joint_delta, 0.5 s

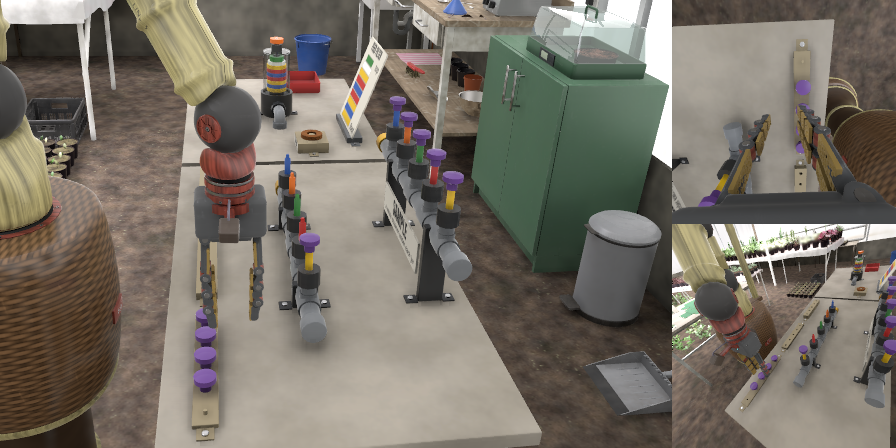R joints 30 1 37 106 1 36 -127, 424 -222 119, 0 1 -100, -99 -11 0, 44. Torso joints 249. Camera 504 -1079 697, 6 89 -46, 100 -5 4

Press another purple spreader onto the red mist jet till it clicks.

R566531532498489439442500
